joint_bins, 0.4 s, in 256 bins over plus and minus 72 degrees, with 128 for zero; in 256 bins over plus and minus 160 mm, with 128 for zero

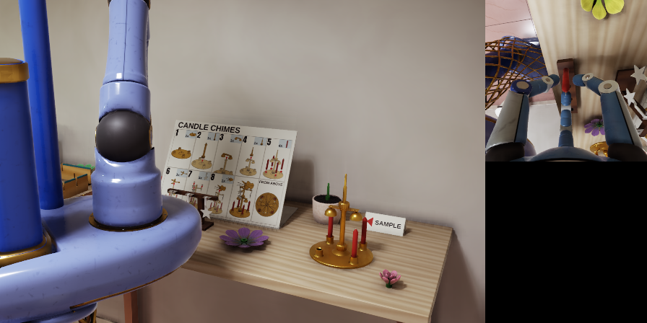R joints -63 31 2 133 -4 17 74, 202 298 85, 0 0 -100, 99 -10 0, 26, tips 0 -21 146, 18 11 146, -18 11 147. Torso joints 584. Base. Camera -286 -985 598, 52 81 -27, 85 -53 1

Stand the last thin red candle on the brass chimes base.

128 128 128 128 128 128 128 25 128 133 128 124 126 128 133 125 128 128 128 128 128
